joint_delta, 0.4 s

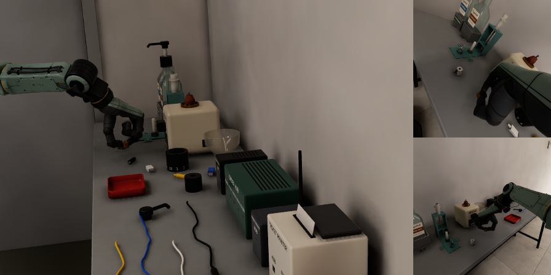R joints 49 -14 106 33 -74 -62, 384 -171 33, 0 1 -100, 99 16 1, 7, tips 23 37 128, 24 72 131, 8 55 75, -14 51 67. Torso joints 735. Camera -233 -1767 528, 47 84 -27, 86 -50 -6

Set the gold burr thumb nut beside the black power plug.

R494486460492570503493t500510496i502488494m500500500r500500500
